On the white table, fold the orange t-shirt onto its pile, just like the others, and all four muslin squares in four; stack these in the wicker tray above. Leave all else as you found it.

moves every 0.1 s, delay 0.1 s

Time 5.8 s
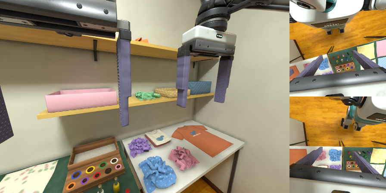C511 R542523315500600500405500467128e592492271 L477523281500600500405500467128e425492240 E480511

hold
B500500498
B500500493
B500500486
B500500478
R501500500 B500500471
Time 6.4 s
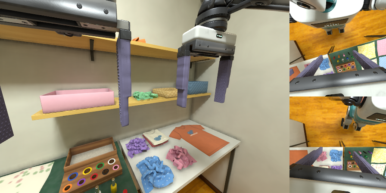C511 R542523315500600500405500467128e591492272 L477523281500600500405500467128e425492239 E480511

B500500465
L501500500 B500500459
B500500453
B500500447
B500500442
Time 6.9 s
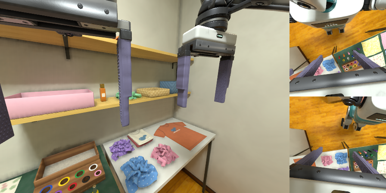C511 R542523315500600500405500467128e591492273 L477523281500600500405500467128e424492238 E480511

R501500500 B500500437
B500500433
B500500429
R500500499 B500500425
B500500423
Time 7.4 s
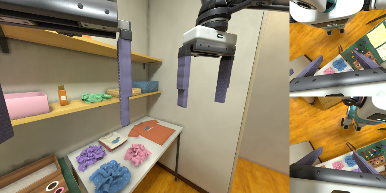C511 R542523315500600500405500467128e590492274 L477523281500600500405500467128e424492238 E480511

B500500421
B500500419
B500500418
B500500418
B500500418
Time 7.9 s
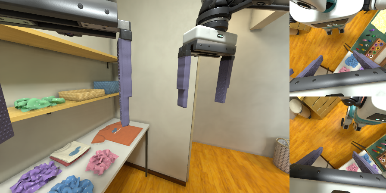C511 R542523315499600500405500467128e590492274 L477523281500600500405500467128e424491237 E480511

B500500419
B500500421
B500500423
L500500500 B500500426
B500500429
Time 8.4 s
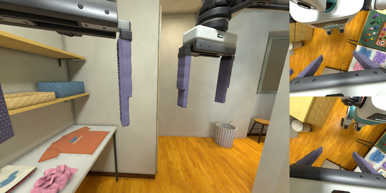C511 R542523315499600500405499467128e590492274 L477523281500600500405500467128e424491238 E480511

B500500433
B500500437
B500500442
B500500447
B500500453
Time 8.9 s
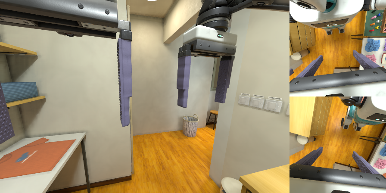C511 R542523315499600500405499467128e592492271 L477523281500600500405500467128e425492240 E480511

B500500459
B500500466
R499500500 B500500472
L499500500 B500500479
B500500486
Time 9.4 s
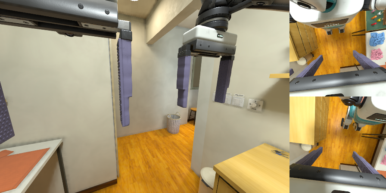C511 R542523315500600500405500467128e592492271 L477523281500600500405500467128e425491240 E480511

R499500501 B500500493
B503500498
B512500500
B523500500
B535500500
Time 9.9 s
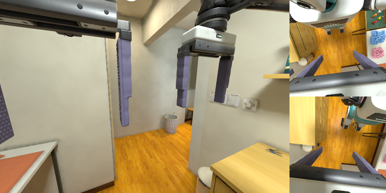C511 R542523315500600501405500467128e592492271 L477523281500600500405500467128e425492240 E480511

B545500499
B552500499
B558500499
B562500499
B564500499
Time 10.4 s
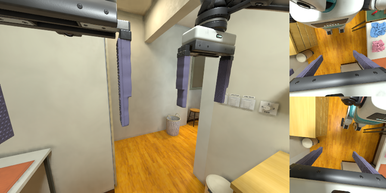C511 R542523315500600500405500467128e593492268 L477523281500600500405500467128e426492237 E480511

B564500499
B561500499
B556500500
B550500500
B542500499
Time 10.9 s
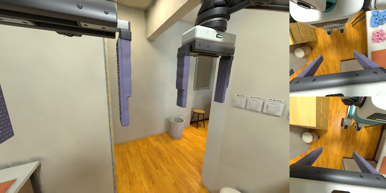C511 R542524315500600500405500467128e593492268 L477524281500600500405500467128e426491237 E480511

B532500499
B522500500
B510500500
B503500503
B504500509
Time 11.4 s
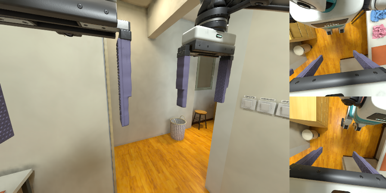C511 R542524315500600500405500467128e592492271 L477524281500600500405500467128e425491240 E480511

B509500516
B514500524
B518500532
R499500500 L499500500 B522501539
B526501546
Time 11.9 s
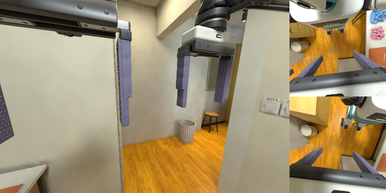C511 R542523315500600500405500467128e593492269 L477523281500600500405500467128e426492240 E480511

B529501552
B532502558
L499500500 B535502563
B537502567
L499500500 B539503571
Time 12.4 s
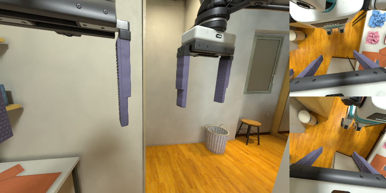C511 R542523315500600500405500467128e594492267 L477523281500600500405500467128e426492240 E480511

R499500500 B541503575
B543503578
B544503580
B544504581
B545504581
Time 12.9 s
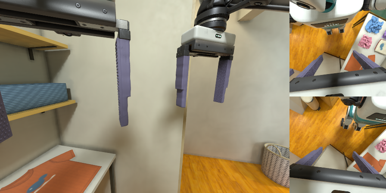C511 R541523315500600500405500467128e594492266 L477523280500600500405500467128e426492240 E480511

L499500499 B545503581
B544503580
B542503578
B541503575
B539503572
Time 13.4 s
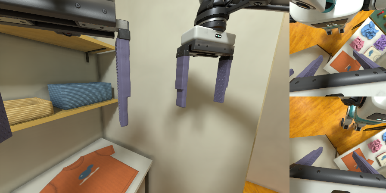C511 R541524315500600500405500467128e591492271 L477524280500600500405500467128e424492240 E480511

R500500500 B537502568
B535502563
B532502558
B528501552
B525501546
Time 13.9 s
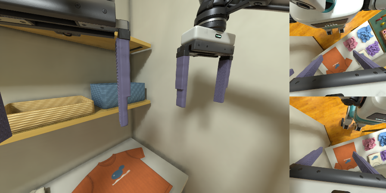C511 R541524315500600500405500467128e591492271 L477523280500600500405500467128e424492240 E480511

B522501539
L501500500 B518500532
R501500500 B513500525
R502500499 B509500517
R502499498 B505500509
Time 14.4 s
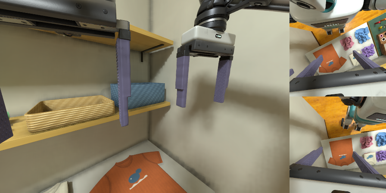C511 R542524315500600500405500467128e592492270 L477524281500600500405500467128e425492240 E480511

hold
hold
hold
hold
hold
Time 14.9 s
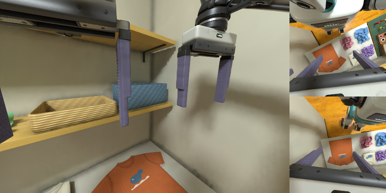C511 R542523315500600500405500467128e592492271 L477524281500600500405500467128e425492240 E480511

R501508502500503500497e505505504 L502508501500496500497
R503516504501505500491e511510508 L504516502500492499491
R504524507502508499500e516515512 L505523504499488498500
R505529509502510499493e518518515 L506529505499485498494
R505531509502511499500e518521516 L507532506500484498500
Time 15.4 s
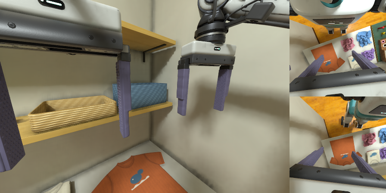C511 R543532317501600502403501477113e596496275 L479532282502600499411501454113e423493240 E480511

R505531508502511500494e516523516 L508531505500484498494
R505532508502510500500e515523515 L507531505499484498500
R505532509503510499494e513520511 L507531505499484498494
R506531509503511499500e511515506 L507531506500484498500
R505531508502511500494 L507531505500485498494
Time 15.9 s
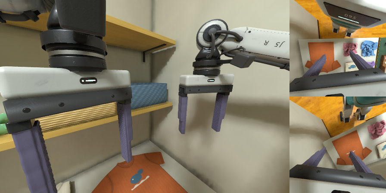C511 R546549322503600507400503497101e605507282 L483549285505600499430503429101e420494241 E480511

R505531508502511500500e510516507 L507531505500485498500
R506531509502511499494e509518508 L507531506500484498494
R506531509502510499500e507515506 L507531506499484498500
R505531508502510499494e507511503 L507531505499484498495
R505532508502511500500e506510503 L507531505500484498500
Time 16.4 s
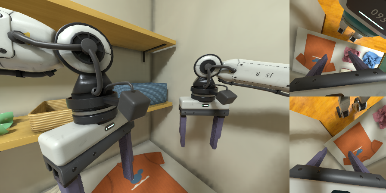C511 R549567327506599509402504519083e610516286 L487567288508600500455504411084e420496244 E480511

R506532508502511500495e506514505 L507531505500484498494
R506531508503510499500 L507531506500485498500
R505531508503510499494 L507531506500485498494
R505531508502511499500e504516507 L507531505500484498500e511501506
R506531508502511500494e504518508 L507531505500484498494e514500506
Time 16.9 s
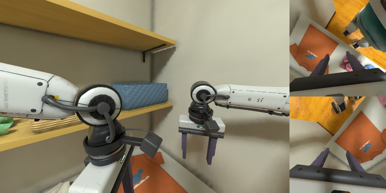C511 R552583331510599512407504537072e612522288 L490583290511599502481504402072e423497248 E480511

R506531509503511500500 L507531506500484499500
R506531508503510499494 L507531506499484498494
R505531508502510499500e501515507 L507531506500484498500
R505531508502511500494e501519508 L506531505500484498494
R506532508503511500500e500516507 L507531505500485498500
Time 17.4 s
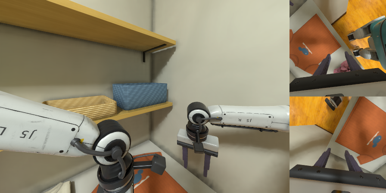C511 R555600335514598514417504555060e613531292 L495601294512599505513503401060e431499253 E480511

R506531508503510499494e499514507 L507531506500485498494
R505531508503510499500 L506531506500484498500
R505531508503511500494 L506531506500484498494
R506531508502511500500 L506531506500484499500
R506529508502510499500 L506529505500485499500e516513512
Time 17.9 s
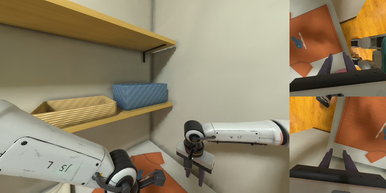C511 R559620340518597515432502573042e612538296 L498620297514599508545501411042e442502259 E480511

R503518505502506500500 L504517503500491499500e497515513
L501505501e482515511
L500500500e476516510
Le475519511
Le475522511
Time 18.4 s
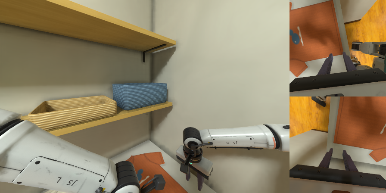C511 R560626342520597515438500578042e611541298 L500626298514599509555500416042e440511265 E480511

L500500500e475525511
Le475529511
R500503501500501500503e500505501 L500503501500498500503e482526509
R502509502500503499500e500511503 L502509502500495499500
R503510502501503499500e499510503 L503510502500495499500
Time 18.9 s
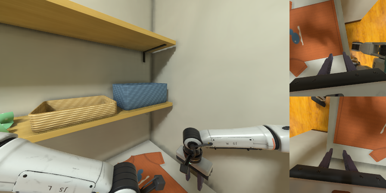C511 R560627342520597515439500579044e611541299 L500627298514599510557500418042e428525271 E480511

R501506501501502500495e500506501
L500501500500500500495
L500500500500500500500
R500499500500500500505
L500500500500500500505
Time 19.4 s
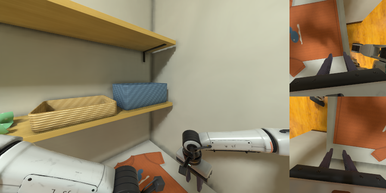C511 R561629343521597515441500581040e611544299 L501629299514598510559500419045e429526272 E480511

hold
hold
E500507
E500529
E499561
E499593
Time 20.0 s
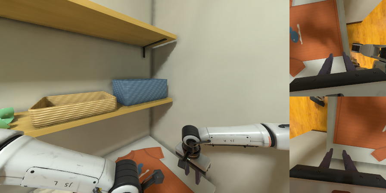C515 R561627342521597515441500581040e611543299 L500628298514598510559500419040e428524272 E480514

E499613
E499616
E499601
E500570
hold
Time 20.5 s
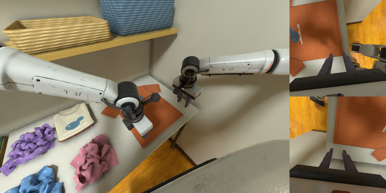C547 R560614343521597516440500580040e611529299 L500614298514598510560500420040e428511272 E480547

hold
hold
hold
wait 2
R500502500 L500501500
R499510500499500501500 L499510500500500501500
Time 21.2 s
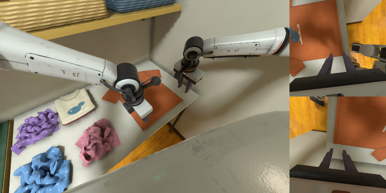C552 R560612343521597515441500580040e611527300 L500612299514598510560500420040e428509272 E480552

R499520499498500502500 L498521500499500501500
R498529499498500503500 L498530500498500502500
R498533499498500503500 L497533499498500503500
R498530498498500503500 L497530499498500503500
R499524499498500504500 L498524499498500502500
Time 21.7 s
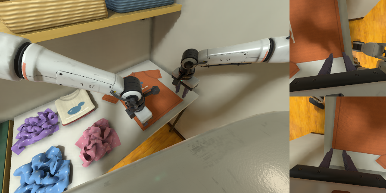C552 R559626343517598512441501580040e610531302 L499626299510599507560500420040e432516276 E480552

R499517500 L499517499499500501500
R500512499 L499512500
R500508500 L500509500
R500506500 L500506500
R500504500 L500504500
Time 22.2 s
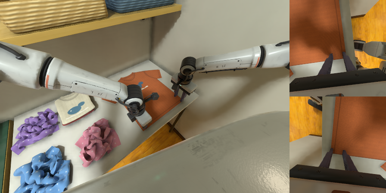C552 R559633343514598510441500581040e609535303 L499634299509599506560500420040e435522278 E480552

hold
hold
R500503500499500500490 L500503500500500500490
R500503500499500500490 L500503500500500500490
R500503500500500500490 L500503500500500500490
hold
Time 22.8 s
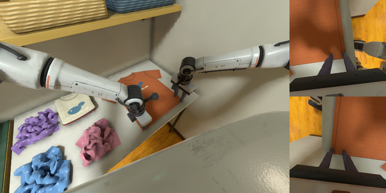C552 R559633343514598510441500580040e609535303 L499634299509599506560500420035e435522278 E480552

R500503499500500500503 L499503500500500501503
hold
R501503500500500500495 L500503500500500500495
hold
R501503499
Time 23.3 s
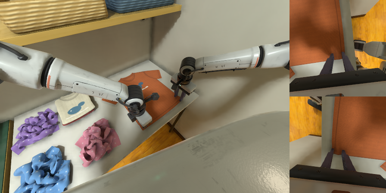C552 R559633343514598511441500580034e609535303 L499634299508599506560500420033e435522278 E480552

L499503500
R501503499499500500490
hold
hold
R500503500500500500503 L499503500500500500504
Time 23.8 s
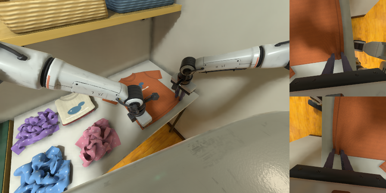C552 R559633343514599510441500580024e609535303 L499634299509599506560500420026e435522278 E480552

R500503500500500500495 L499503500500500500492
hold
L499503500500500501490
R501503499
hold
